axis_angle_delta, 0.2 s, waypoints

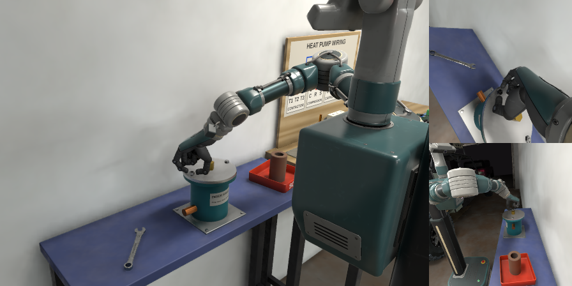R 511 -6 931, -2 -1 -100, 90 44 -2, 11, tips 18 29 106, 18 66 108, 6 44 68, -10 41 60, -22 40 54. Camera -198 606 1407, 66 -65 -38, -69 -72 2

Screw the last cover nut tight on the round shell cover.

position: 0.1 0.1 0.0; rotation: 0.03 -0.02 1.00 20.3; gripper: 1.1; thumb: 0.0 0.0 0.1; index: 0.0 -0.1 0.0; middle: 0.0 0.0 0.5; ring: 0.0 0.0 0.2; little: 0.0 0.0 0.4
